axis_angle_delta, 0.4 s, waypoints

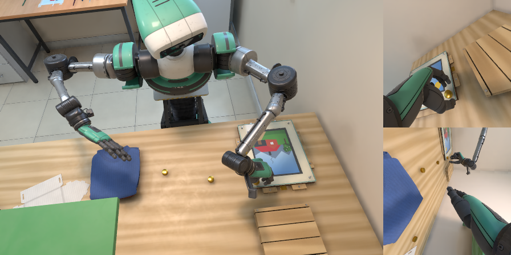R 497 -293 190, 76 -12 -64, 17 99 1, 29, tips 55 104 74, 26 142 99, 5 153 102, -18 145 97, -40 123 85. L 588 263 66, 5 0 -100, 19 -98 1, 39, tips 15 -19 124, 24 -74 125, 6 -73 125, -10 -40 66, -22 -39 60. Base. Camera 895 40 922, -57 0 -82, 9 99 -6

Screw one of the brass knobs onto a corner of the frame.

right gripper: 2.9; thumb: 0.0 0.0 0.0; index: 0.0 0.2 -0.3; middle: 0.0 0.0 0.0; ring: 0.0 -0.1 0.0; little: 0.0 0.1 -0.1
left position: -1.8 0.3 -1.8; rotation: 0.21 0.98 0.00 3.1; gripper: 2.3; thumb: 0.1 -0.8 -0.1; index: -0.1 0.5 -0.1; middle: 0.0 0.5 -0.1; ring: 0.0 0.0 -0.1; little: 0.1 0.0 -0.1
base: 0.0 0.0 0.0
